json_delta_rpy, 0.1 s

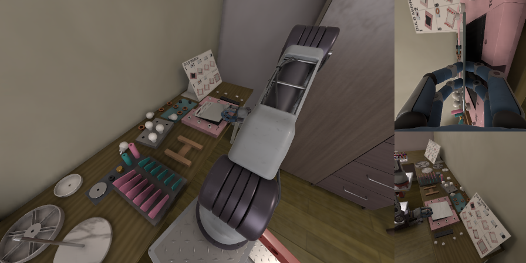R 641 -459 62, 96 20 -20, -20 -5 -98, 0, tips 18 0 142, 18 13 144, -18 13 143, -18 0 142. Base. Camera 296 132 571, 49 -50 -72, -71 -70 0

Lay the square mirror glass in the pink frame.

{"arm": {"thumb": {"thumb_x": 0.0, "thumb_y": -36.8, "thumb_z": 23.2}, "index": {"index_x": 0.0, "index_y": 39.7, "index_z": 28.4}, "middle": {"middle_x": 0.0, "middle_y": 38.5, "middle_z": 26.4}, "ring": {"ring_x": 0.0, "ring_y": -35.2, "ring_z": 37.1}}}
